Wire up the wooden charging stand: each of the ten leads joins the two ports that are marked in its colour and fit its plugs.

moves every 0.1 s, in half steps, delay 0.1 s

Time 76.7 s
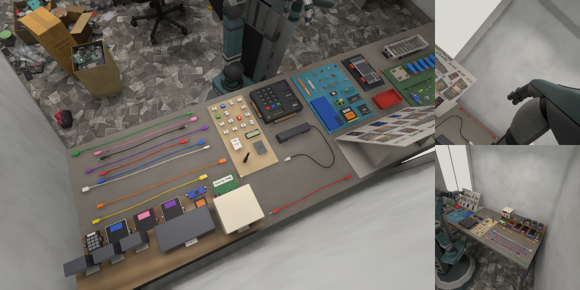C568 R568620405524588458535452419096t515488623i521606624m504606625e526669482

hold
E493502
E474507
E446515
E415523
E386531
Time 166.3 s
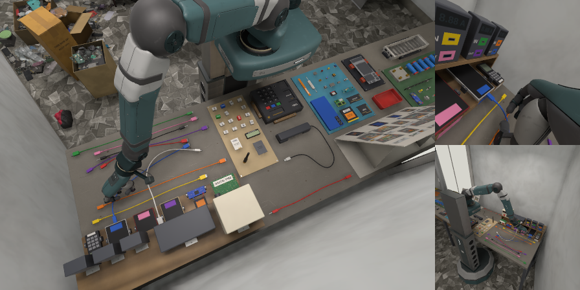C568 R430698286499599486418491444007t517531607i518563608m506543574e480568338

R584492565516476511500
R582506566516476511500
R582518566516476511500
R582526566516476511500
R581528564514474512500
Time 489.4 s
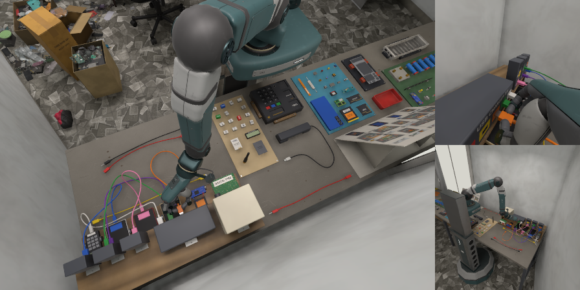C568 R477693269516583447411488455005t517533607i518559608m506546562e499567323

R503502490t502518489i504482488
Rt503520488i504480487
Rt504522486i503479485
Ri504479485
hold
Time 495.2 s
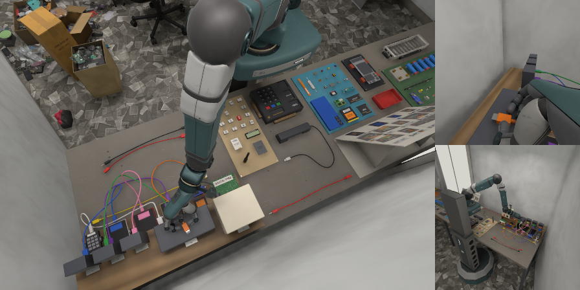C568 R483685256526576441408500460006t518531607i518562608m506543574e505562322

Ri500499500
Rt500499498i500498498
Rt500502498i500497497m500500497
Rt500504497i501495496
Ri501496498m500500497
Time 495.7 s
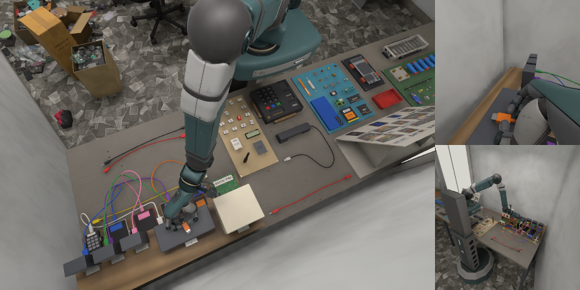C568 R483685256526576441408500460005t518532606i518560607m506544573e505562322

Rt500505498i501494498m500500497
Rm500500497
Rm500500497
Rm500500497
Rt501509495i502489494m500500497
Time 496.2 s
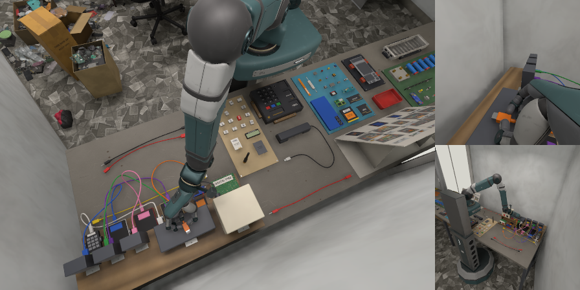C568 R483685256526576441408500460004t518533606i518560608m506544568e505562322

Rt502517491i504483490
Rt503521487i505479486m500501498
Rm500501498
Rt502523486i505478485m500501498
R500494503t502523485m500501498
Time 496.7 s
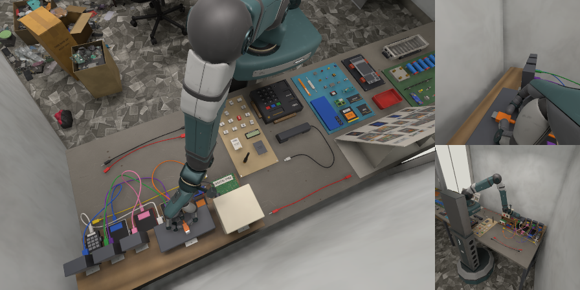C568 R483685256526576441408500460004t519532607i518559608m506545564e505562322

R498488507
R494486512500502500500
R494488512
R496494508
hold
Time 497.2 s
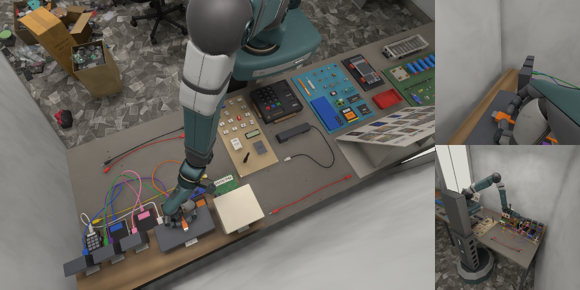C568 R482682259525577441408500461004t520533607i518559608m506545563e505559324

hold
R496500511500500500500
R491500522500502503500
R486500531500504503500
R483500540501504504500
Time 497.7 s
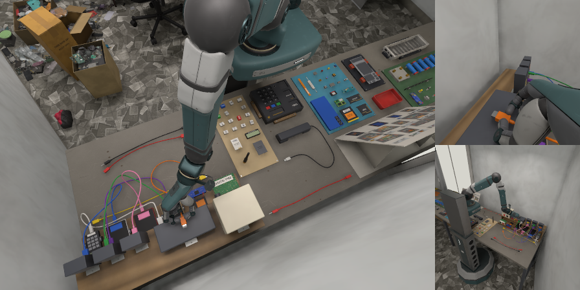C568 R480682263523577440407499463004t520533607i518559608m506545563e503559325

R479504546502504506500
R478510547502504506500
R484526535500502507500
R492540516500498507500
R497542502502496506500
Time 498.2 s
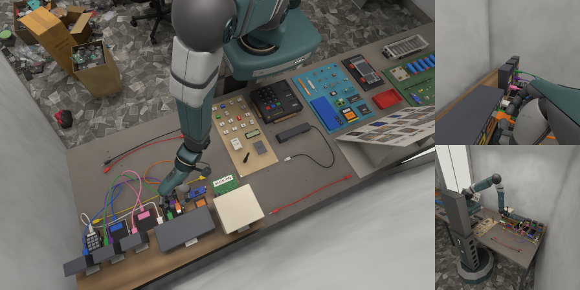C568 R475687272517579441407493464004t520533607i518559608m506545563e498563326

R499534498501496504500
R500522497500498503500
R502512493500498503500
hold
R500502497t500523484
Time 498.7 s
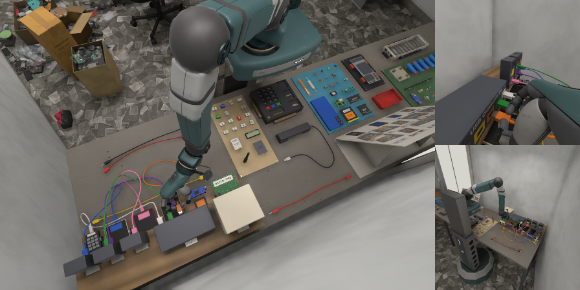C568 R476693271516579441408491462004t520533607i518559608m506545563e497568323

hold
hold
hold
R502498499
R503498498
R502500496500500500500
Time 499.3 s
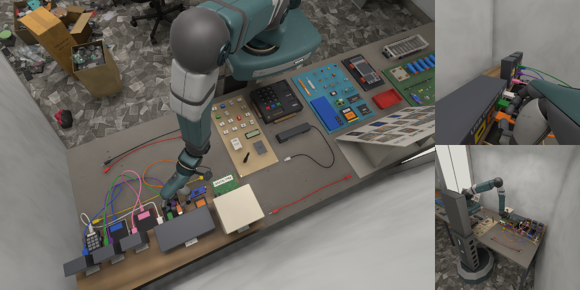C568 R476693271516579441408491462004t520533607i518559609m506545563e497568323

R502500496
R502500496499500498500
R502500496
R502500493
R502500493
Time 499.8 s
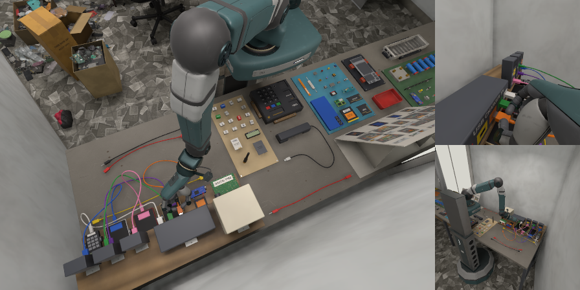C568 R476693270517579441408491462004t519533607i518559609m506545563e498569323

R502500493
hold
R502500496
Rt501522484i505477483
hold
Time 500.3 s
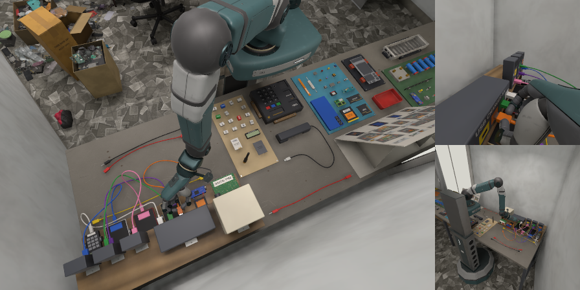C568 R476693269517579441408491462004t518533607i518559609m506545563e498569323

hold
hold
hold
hold
hold
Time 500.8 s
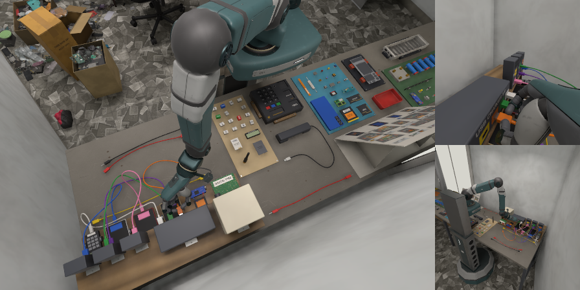C568 R476693269517579441408491462004t517533607i519559609m506545563e498569323

hold
hold
hold
R502500499502500499500
R502500496
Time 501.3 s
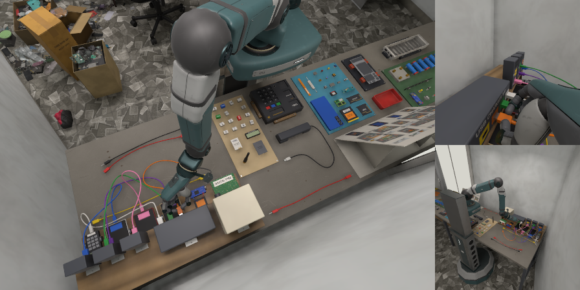C568 R476693269517579441408491462004t517533607i519559609m506545563e498568323

R502500496502500499500
R504500495502500499500
R504502495503500498500
Rt504522485
hold
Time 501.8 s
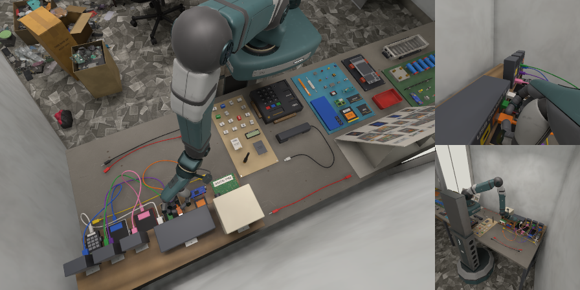C568 R476693268519580442408494462004t515534607i519560610m506545563e498568323

R503502498
R503502498500500500500
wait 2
R505502496t505521486i505476481
hold
R508504497
R509504496
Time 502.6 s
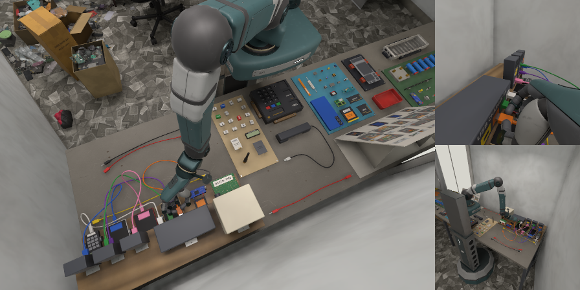C568 R476693268519579442408494462004t515534607i518560610m506545563e499568323

R508504494
R508504494500500500500
hold
hold
R507504492
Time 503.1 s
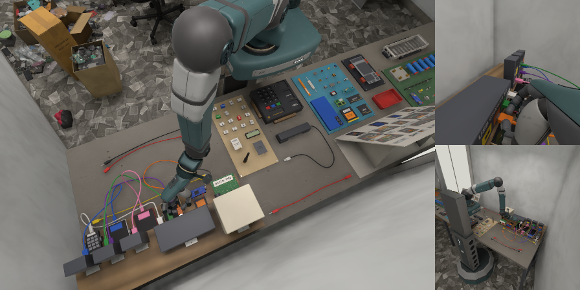C568 R477693268519579442408494462004t516534607i518560610m506545563e499568323

R508504491502498499500
hold
R508504491i505476483
hold
hold
hold
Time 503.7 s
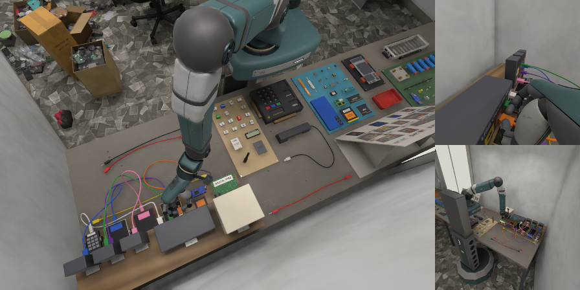C568 R477693267520579442408495462004t517534607i518560609m506545563e499568322

hold
hold
hold
hold
hold
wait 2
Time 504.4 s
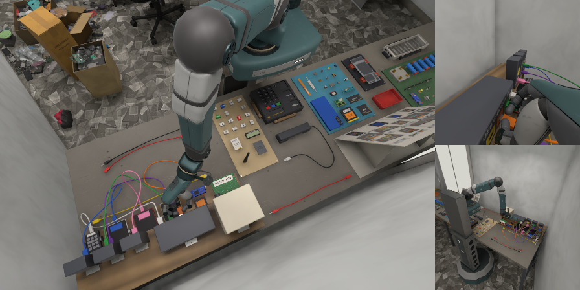C568 R477693267520579442408495462004t518534607i518560609m506545563e499568322

R503502500t501514492i503484490
R500500500t500502499i500497499
R500500500500500500500t500498500i500502500
R500500500t500496501i500504500
R500496500t500494501i500507499m500499502
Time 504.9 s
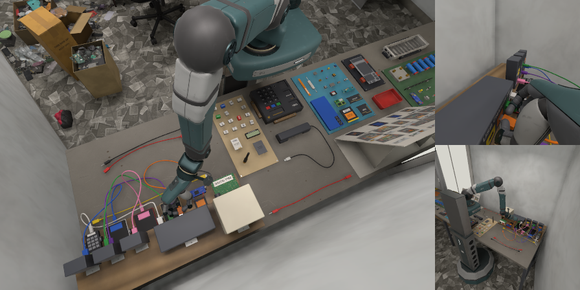C568 R477693267520579442408495462006t518532607i518561609m506545563e499567323

R498492504t500497500i499505499m500499505
R494494515501500502500i500502499m500500506
R489498526502502503500m500500506
R488506527502502503500m500500506
R491512522m500499505
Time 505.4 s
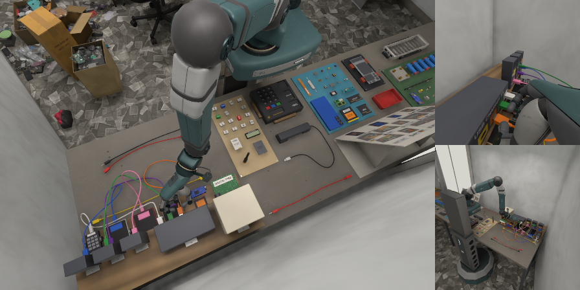C568 R475692271517580443407494463011t518529607i518565608m506544571e498566324

R495510514501502502500
hold
Rm500500501
hold
Rt500505500i500494500
R499506498
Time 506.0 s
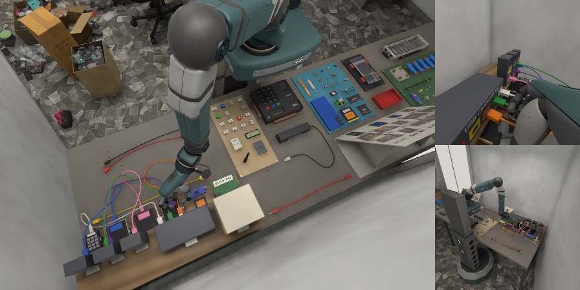C568 R475693273517581443407493463009t518530607i518564608m506544574e497567324

R499510498
R500508500i501494500
Ri501494500
R500500500t500501500
Rt500502500i501494499
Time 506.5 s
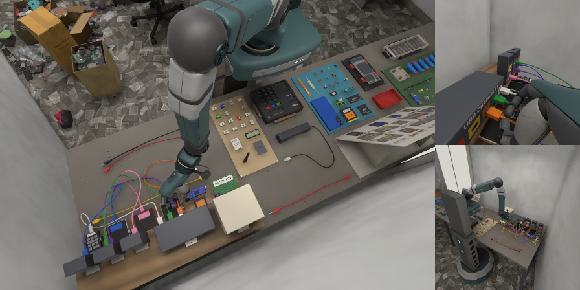C568 R475695273517581443407493463000t518534607i519555609m506544574e496569324

Rt500503500i501494499
Rt500504500
Ri499500500
Rt500504497i500495497m500500499
Rm500500498
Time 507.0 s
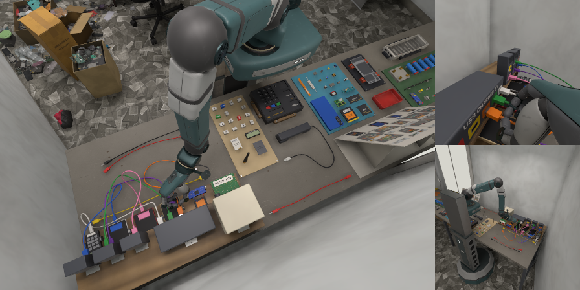C568 R475695273517581443407493463000t517537607i519552609m506544574e496569324

Ri501494497
Rt501504498m500500498
Rt501505498i501495497m500500498
Rt501506497i501494496
R499500498
R498498497
R499498496t501508496i502493495m500500499
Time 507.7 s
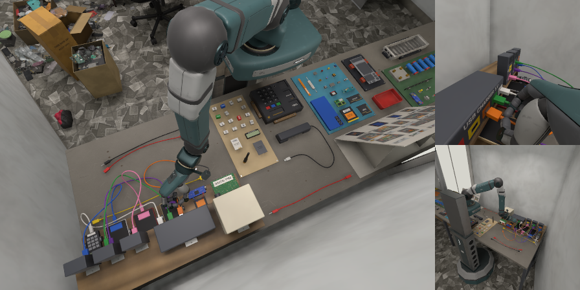C568 R474695273517581443407493463000t517536606i519551608m506544571e496569324

R500498493
R501498492t502509496i502492495m500500498
R501498492498498501500
R503500490t502510495i502490494
R502500489
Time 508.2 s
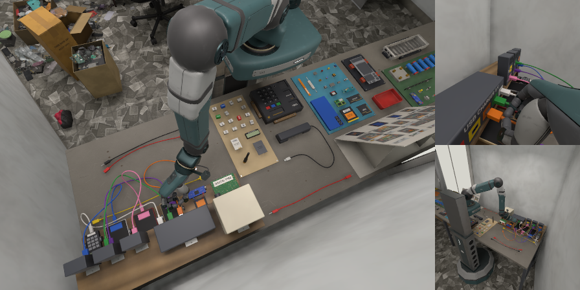C568 R474694272517581443407493463000t516536606i519551608m507544569e497569324

hold
Rt503511494i502489492m500500499
hold
Rt504512494i503487491
hold
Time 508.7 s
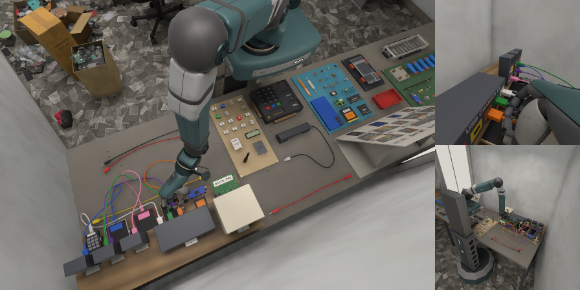C568 R475694272517580443407493463000t515537606i520552609m507544568e497569323

R502500496t504513493i503486490m500500499
hold
hold
Rt504514492i503485489m500500499
hold
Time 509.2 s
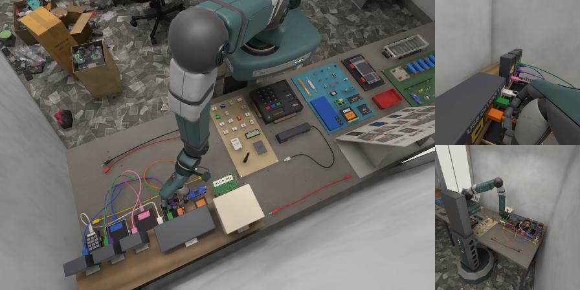C568 R475694271517580443408493463000t515537606i519551608m507544567e497569323

Rt504516491i504484488m500500499
hold
R502500496
R502500493t504517490i504483487m500500499
R502500493500498500500
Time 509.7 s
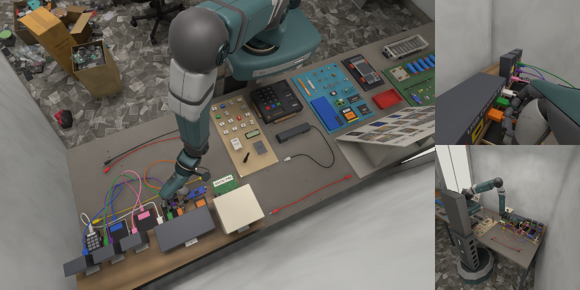C568 R475694271517580443408493463000t515537606i519552608m507544566e497569323

R504500492t504518489i504482486
hold
R502500493t505519489i505481485m500501499
hold
Rt505519488i505480484
R504500495i505481485
R503500500500500500500t504510494i502491492m500500502
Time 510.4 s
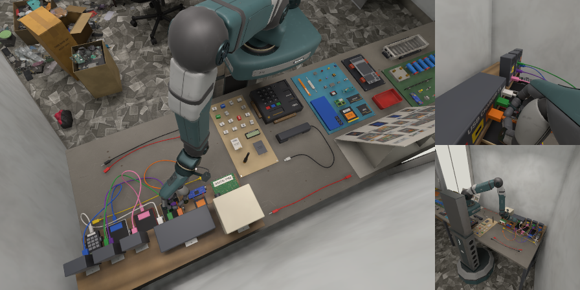C568 R475694271517580443408493462000t515538605i519552609m507545565e497568323

R502500503t503498499i500505497m500497505
R502500503500500500500t502492502i498512499m500499509
Rt502490503i498513500
Ri498510501
R496490505501500502500t500497500i499503500
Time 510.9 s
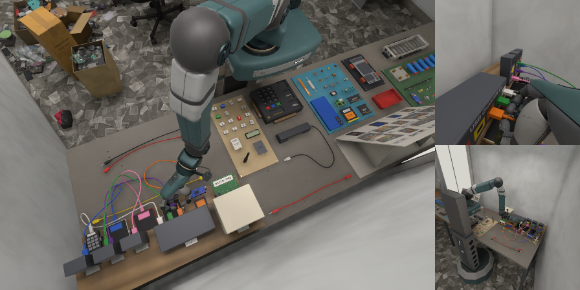C568 R476694271517580443408493463010t518530607i518565608m507544573e497568323

R491466522504500502500
R488452537508498507500i500499500
R486458551516492515500
R488474557524486519500
R491490554527482520500
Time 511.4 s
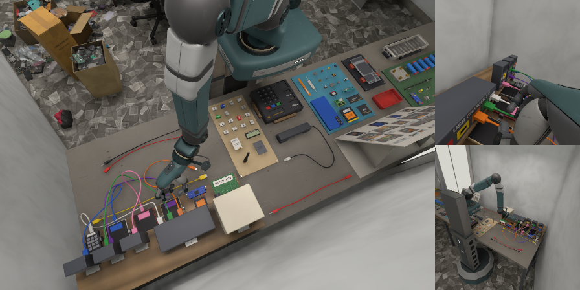C568 R472685283512588454411489457010t517529607i518565607m507544574e496556331

R496502551526480518500
R502514546524480519500
R507524540523478518500
R512532536525476516500
R514534535524474515500
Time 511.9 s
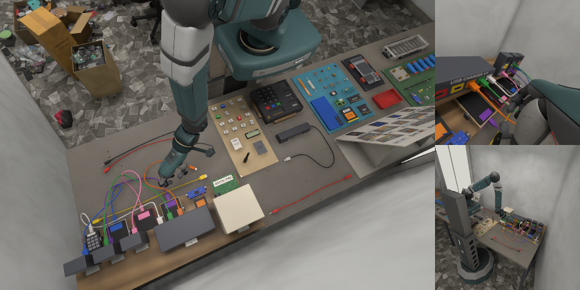C568 R473690295503597477424487437010t517529607i518565607m507544574e494555333

R516536535524474515500
R515536534522474513500
R515536534521474514500
R517534532521474514500
R517534532520474513500
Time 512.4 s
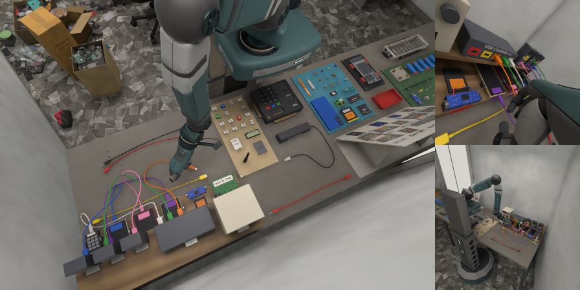C568 R476700305492600497444493418010t517529607i518565607m507544574e492561331

R516532531518476511500
R512528526517478510500
R509518518512484506500
R504508509505492504500
R501502502
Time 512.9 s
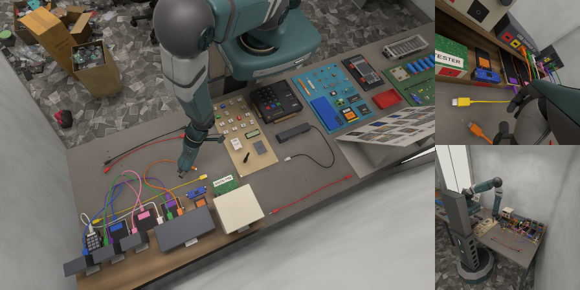C568 R479706312484598507459500409010t517529607i518565607m507544574e491566329

hold
hold
R506526508502494503500
R512554516503488508500
R512564516503488508500
R508560511502492506500
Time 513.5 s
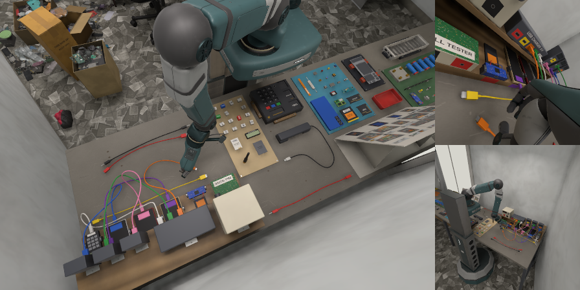C568 R480714314480598508464500407010t517529607i518565607m507544574e489576326

R508548507501494504500
R504532502
R500516500
hold
hold
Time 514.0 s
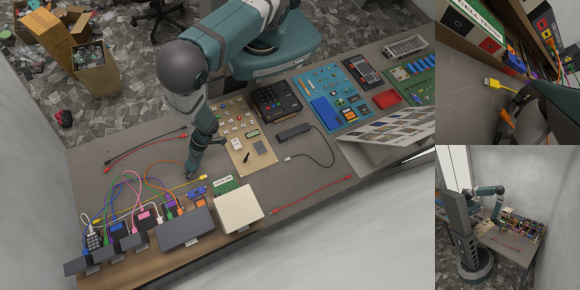C568 R481723315477597508467500406010t518529606i518565607m507544574e488585324

Rt500504500i500496501
hold
Rt500504500
Rt500503500i500495501
hold
Rt500498500i501495500
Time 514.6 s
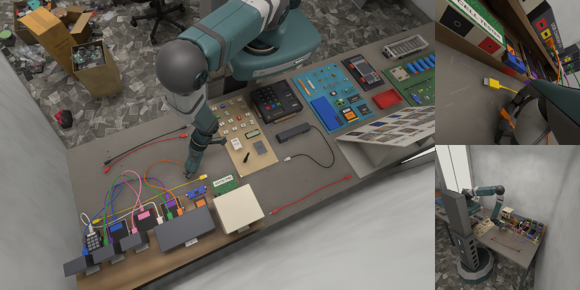C568 R481723315477597507467499406003t517534607i518559608m507544574e488585324

Ri500499500
Rt500501499i500499499m500500499
Rt500503498i500498498m500500497
hold
Rt501503499i501497499m500500497
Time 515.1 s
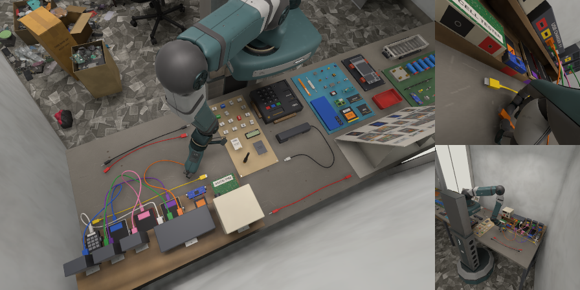C568 R481723315477597508467500406002t517534605i519558607m507544571e488585324

Rm500500497
R500500500499506496500m500500497
R500500500496516488500t500502499m500500497
R498500501494524485500m500500497
R498500501492526483500m500500497
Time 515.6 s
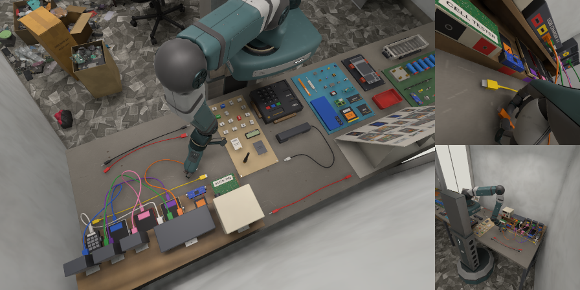C568 R482723315485599507457500410002t518534606i519558607m507544567e487584324

R498500501491528482500t500501500i500498500m500500499
R498500501490530483500m500500501
R500500500488528484500
R501500502488528484500
R500500503486528485500
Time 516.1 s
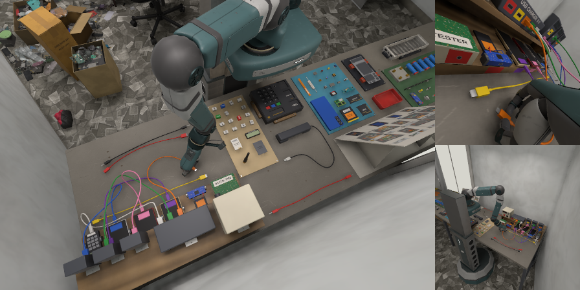C568 R482723315502600499435500424002t518534606i519558608m507544567e486584326

R498500501485528486500
R498500501485528486500
R501502502485528486500
R501502502483528488500
R500502503482528489500
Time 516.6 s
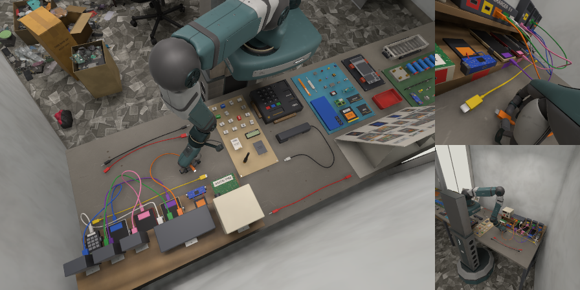C568 R483723314512598482417500444002t518534606i519558608m507544567e484587326

R500502503482526489500
R501502502480526490500
R500502500478526491500
R500502500478524491500
R501504502477522492500
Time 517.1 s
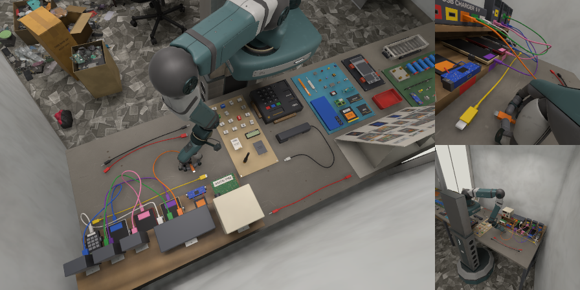C568 R483723314514591460406500466002t518534606i519558608m507544567e483593326

R501504502478520494500
R501504502
R500506500506496501500
R499506498516486505500i500497499m500500501
R499506498520480507500t499501500i500497499
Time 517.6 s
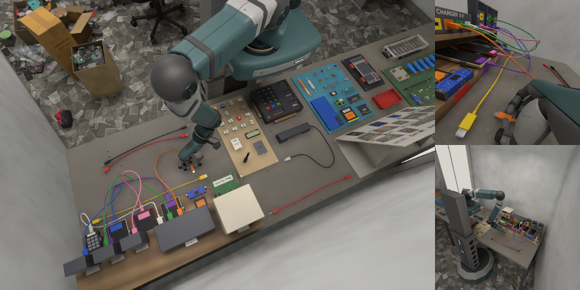C568 R483723314514589456405500470002t519534606i519557607m507544567e483595326

R500506500516484505500i500497499m500500499
Rt498502500
Rm500500498
Rm500500498
Rt498502499
R497492500t499508497i502492496m499500500
